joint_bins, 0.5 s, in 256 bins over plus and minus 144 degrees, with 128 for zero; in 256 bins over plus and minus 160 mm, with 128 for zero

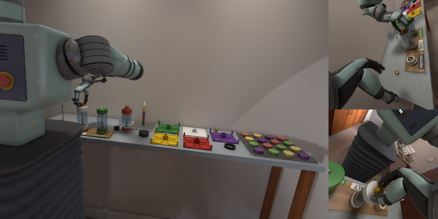R joints 80 29 -72 84 150 -104 -57, 377 3 1006, 0 0 -100, -92 40 0, 27, tips 13 20 105, 20 59 105, 6 59 106. L joints 82 101 -91 137 88 -38 30, 369 259 1046, 0 0 -100, -76 64 0, 68, tips 13 1 104, 20 -80 106, 5 -80 105. Torso joints 318. Base. Camera -522 -515 1244, 97 9 -24, 11 -99 8

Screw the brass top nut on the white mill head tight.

128 128 128 128 128 128 128 54 129 133 128 128 125 128 128 123 128 128 128 128 128 128 128 128 216 128 128 128 128 128 128 128 128 128 128 128 128 128
